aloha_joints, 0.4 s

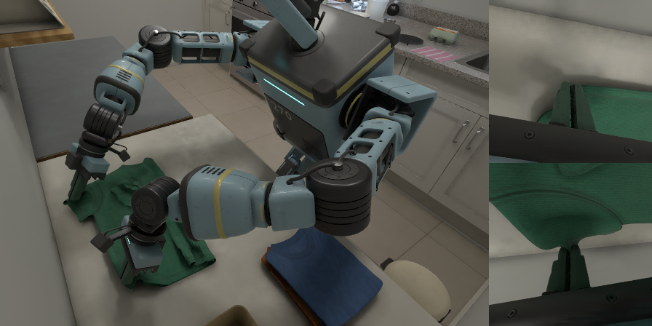R joints 127 22 -114 72 -103 44 -132, 732 -127 46, 57 14 -81, -24 97 1, 3. L joints 127 26 -111 77 -101 57 -126, 692 162 40, 44 -3 -90, -6 -100 0, 4. Torso joints 364. Base. Camera 697 536 626, -47 -60 -65, -82 57 6
[2.220, 0.450, -1.931, 1.345, -1.766, 1.001, -2.197, 0.04, 2.220, 0.381, -1.990, 1.254, -1.805, 0.764, -2.310, 0.03, 0.364, 0.000, 0.000, 0.000]

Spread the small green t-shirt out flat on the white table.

[2.292, 0.511, -1.940, 1.511, -1.800, 1.043, -2.088, 0.04, 2.306, 0.451, -1.977, 1.455, -1.874, 0.859, -2.151, 0.03, 0.365, 0.000, 0.000, 0.000]
